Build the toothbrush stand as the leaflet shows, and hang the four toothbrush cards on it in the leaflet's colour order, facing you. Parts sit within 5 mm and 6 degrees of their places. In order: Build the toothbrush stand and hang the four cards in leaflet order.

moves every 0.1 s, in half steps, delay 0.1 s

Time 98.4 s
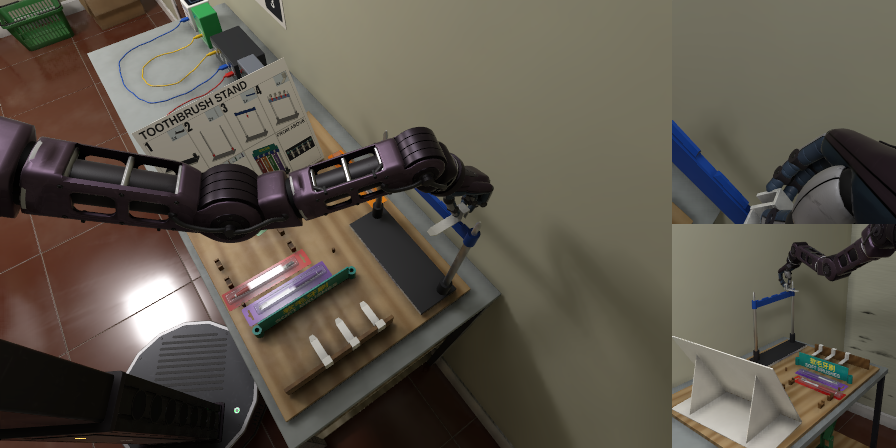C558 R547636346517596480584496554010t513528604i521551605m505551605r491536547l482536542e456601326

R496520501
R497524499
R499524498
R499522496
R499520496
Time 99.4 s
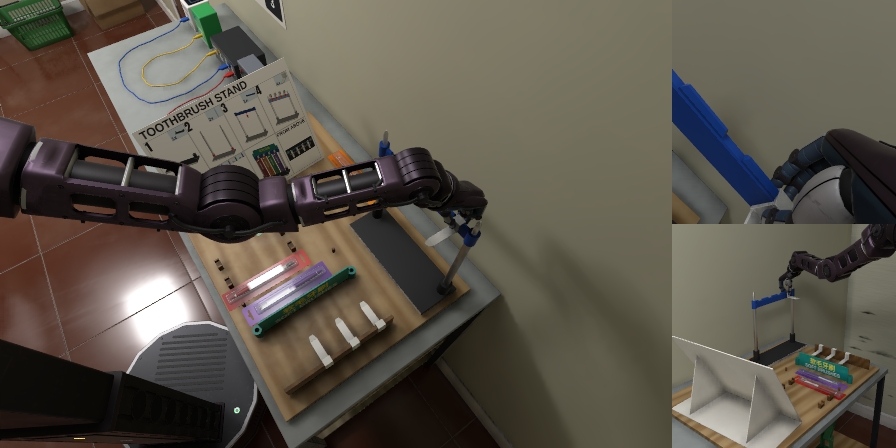C558 R547645345517596480584496554010t513528604i521551605m505551605r491536547l482536542e456601326

hold
Rt502511497i498493498m500495498
R496498501t500504499i499498499m500498499
R496496501t500499500i500501500m500501500
Rt500497500i501503500m500503500
R496494501t500495500i501505500m500505500
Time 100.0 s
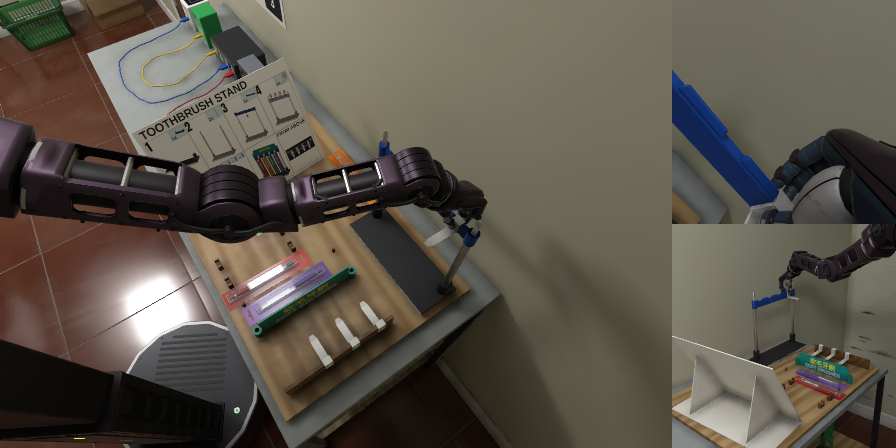C558 R547645345517596480584496554013t513526605i520552605m505552605r491536547l482536542e456601326

R494476499t500485499i500515499m500514500r500498502l500499503
R491458497501500497500t500488500i499512500m500511501r500498503l501498504
R471450485507500488500m500507500r500498506l501497504
R449456469515500479500t500498500l500499504
R425474451520500472500
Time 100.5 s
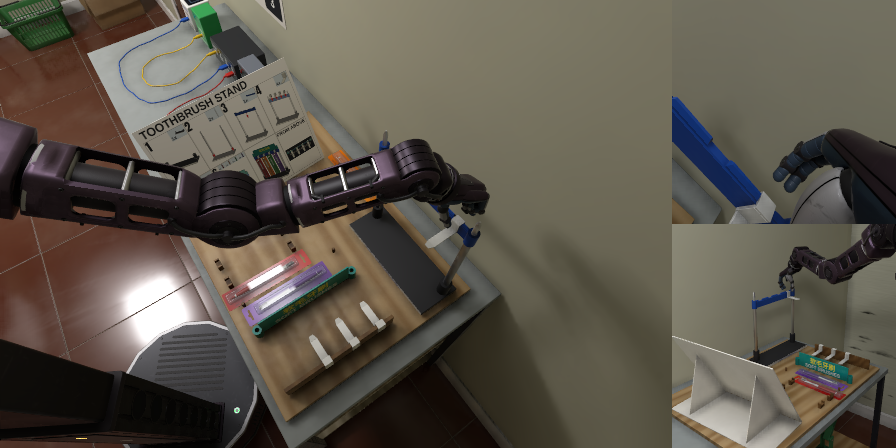C558 R545638344521596482584491553040t513513605i520566605m506565605r491534552l482533547e451610322

R411492441523502469500r500500502l500500502
R410516439520512475500r500500502
R420534443516526487500
R438544452513536501500l501500501
R450546461510540508500
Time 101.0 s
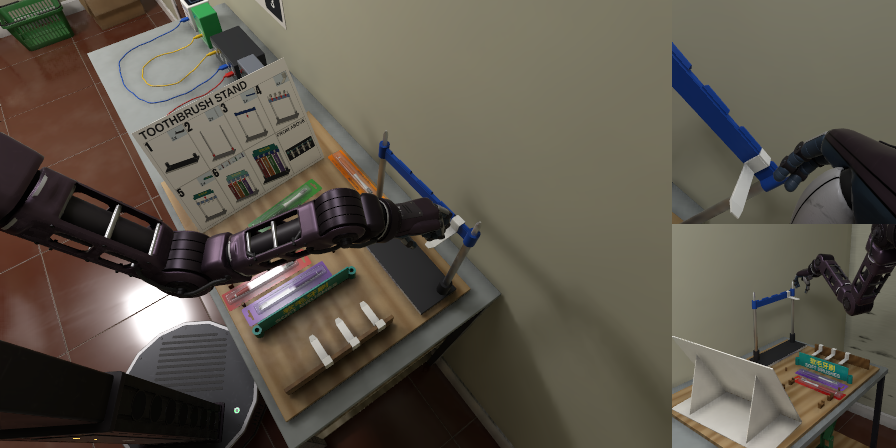C558 R527639331537593494585468541040t513513604i520566605m506565605r491534555l482533549e428631317

R457546466508540512500
R457544466508540512500e465520545
R457546466509540513500
R457546466508542512500
R458548465506542513500
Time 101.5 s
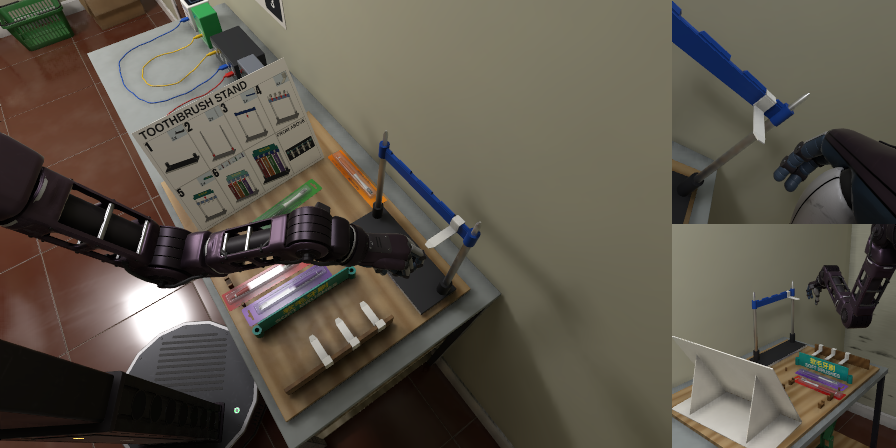C558 R517650322526596491596475509040t513513604i520566605m506565605r491534555l482533550e419636326

R458548465503542512500
R457552463503542512500
R457552463502542511500
R457554463502540511500
R455556465500542512500
